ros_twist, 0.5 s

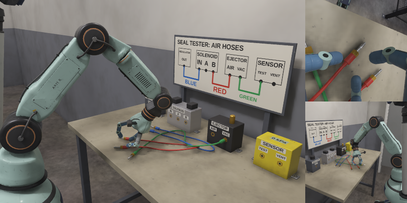R 337 -23 887, -44 43 -79, 33 90 30, 45, tips 0 -31 133, 26 15 133, -27 15 133. Base. Camera -160 -843 1388, 59 75 -32, 79 -62 0

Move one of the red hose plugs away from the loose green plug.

twist: {linear: {x: -0.020, y: 0.020, z: -0.054}, angular: {x: -0.04, y: -0.05, z: 0.00}}
gripper: {position: 0.026}
thumb: {thumb_x: 0.000, thumb_y: 0.014, thumb_z: 0.000}
index: {index_x: -0.009, index_y: -0.005, index_z: 0.000}
middle: {middle_x: 0.007, middle_y: -0.005, middle_z: 0.001}
cmd_vel: {linear: {x: 0.000, y: 0.000}, angular: {z: 0.000}}
